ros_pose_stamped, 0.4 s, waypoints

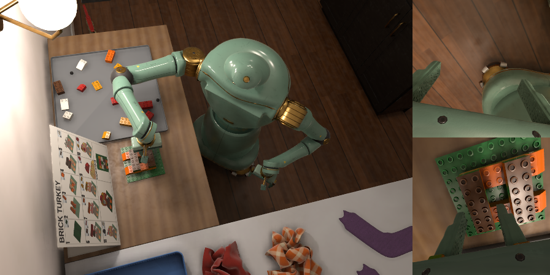R 576 -199 870, 0 0 -100, 68 -73 0, 43. L 286 292 495, 1 0 -100, -1 -100 0, 110. Base. Camera 962 141 2122, -41 -12 -90, -48 87 11
right_pose: {position: {x: 0.5758, y: -0.1985, z: 0.8700}, orientation: {x: -0.931, y: -0.365, z: -0.002, w: 0.002}}
right_gripper: {position: 0.0434}
left_pose: {position: {x: 0.2856, y: 0.2924, z: 0.4948}, orientation: {x: -1.000, y: 0.005, z: -0.004, w: 0.001}}
left_gripper: {position: 0.1100}
base: {forward: 0.0000, left: 0.0000, turn_left: 0.000}

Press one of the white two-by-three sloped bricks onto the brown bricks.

right_pose: {position: {x: 0.5310, y: -0.2991, z: 0.8821}, orientation: {x: -0.989, y: -0.149, z: 0.000, w: -0.001}}
right_gripper: {position: 0.0594}
left_pose: {position: {x: 0.2855, y: 0.2922, z: 0.4946}, orientation: {x: -1.000, y: 0.005, z: -0.004, w: 0.001}}
base: {forward: -0.0001, left: 0.0000, turn_left: 0.000}
